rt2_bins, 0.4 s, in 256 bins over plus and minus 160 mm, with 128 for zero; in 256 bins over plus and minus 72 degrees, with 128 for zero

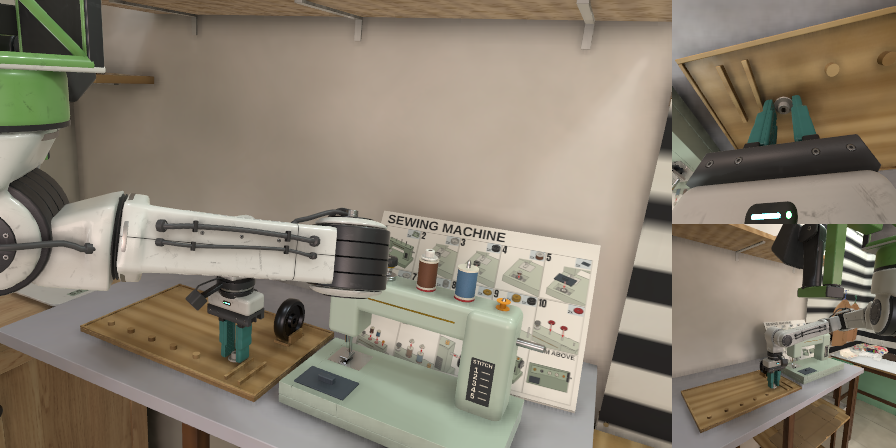R 748 114 25, 0 0 -100, -14 99 0, 24. Base. Camera 126 -556 540, 78 57 -27, 60 -79 6

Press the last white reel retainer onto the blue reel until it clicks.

0 128 128 128 128 128 128 235 128 128 128
